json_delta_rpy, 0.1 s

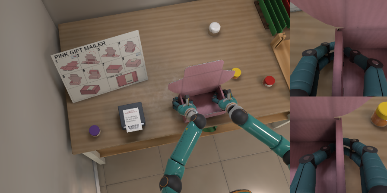R 631 -221 832, 72 -11 -68, -12 -99 3, 10, tips 0 -14 145, 12 14 148, -12 13 147. L 673 -11 829, 71 1 -70, -13 -98 -14, 9, tips 0 19 144, 12 -8 146, -12 -6 145. Base. Camera 308 310 2146, 32 -12 -94, -35 -94 0

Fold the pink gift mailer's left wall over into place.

{"right": {"grip": 0.22, "thumb": {"thumb_x": 0.0, "thumb_y": -6.9, "thumb_z": 0.0}, "index": {"index_x": 0.0, "index_y": 7.2, "index_z": -0.5}, "middle": {"middle_x": 0.0, "middle_y": 7.2, "middle_z": -0.5}}, "left": {"position": {"x": -0.3, "y": -0.2, "z": 0.8}, "grip": 0.27, "thumb": {"thumb_x": 0.0, "thumb_y": 8.3, "thumb_z": 0.5}, "index": {"index_x": 0.0, "index_y": -9.7, "index_z": 0.1}, "middle": {"middle_x": 0.0, "middle_y": -11.7, "middle_z": 0.7}}}
